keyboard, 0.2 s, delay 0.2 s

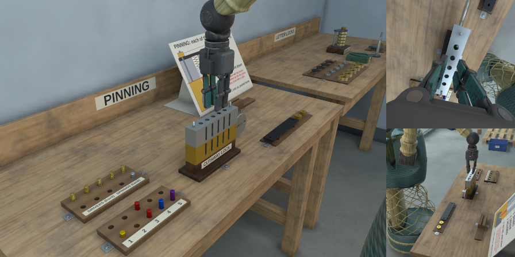R 61 370 873, 1 100 0, 77 -1 -64, 23. Camera 564, 0 46 89, 100 1 0

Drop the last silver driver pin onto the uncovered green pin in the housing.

> a38 f5 s19 z4
